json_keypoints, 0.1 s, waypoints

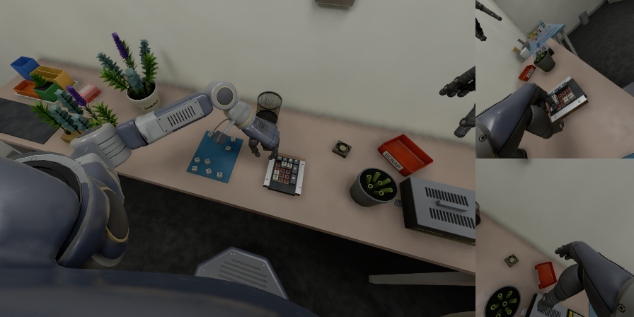R 515 -314 1165, 0 0 -100, 100 0 0, 96, tips 15 -12 123, 21 106 124, 4 106 125, -13 107 122, -28 104 102. L 442 41 931, 0 -11 -99, 0 99 -11, 13, tips 15 -27 125, 15 -66 126, 7 -43 73, -10 -40 66, -21 -39 59. Base. Head 17 59. Camera 98 20 1468, 49 15 -86, 30 -95 0
{"right": {"points": [515.5, -313.9, 1284.8, 457.4, -313.6, 1164.8, 573.4, -313.8, 1164.7], "thumb": [14.9, -12.0, 123.1], "index": [21.1, 105.6, 124.2], "middle": [3.9, 106.3, 125.3], "ring": [-12.6, 106.7, 121.6], "little": [-28.2, 104.4, 102.2]}, "left": {"points": [442.1, 53.5, 1050.4, 442.2, 57.3, 929.3, 442.3, 24.2, 932.8], "thumb": [14.7, -26.5, 124.6], "index": [15.0, -66.4, 125.5], "middle": [6.7, -43.1, 73.0], "ring": [-9.5, -39.8, 65.5], "little": [-21.2, -39.3, 59.1]}, "base": [0.0, 0.0, 0.000], "head": [0.303, 1.026]}

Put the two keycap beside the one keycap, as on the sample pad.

{"right": {"points": [516.3, -314.2, 1284.0, 458.1, -314.0, 1164.1, 574.1, -314.1, 1163.9]}, "left": {"points": [449.7, 80.2, 1049.3, 450.0, 85.4, 928.5, 449.7, 54.8, 931.1], "thumb": [14.4, -28.7, 124.7], "index": [14.8, -64.5, 125.6], "middle": [6.6, -43.1, 73.9], "ring": [-9.6, -39.9, 66.3], "little": [-21.1, -39.4, 59.9]}, "base": [0.4, -0.5, 0.000], "head": [0.302, 1.025]}
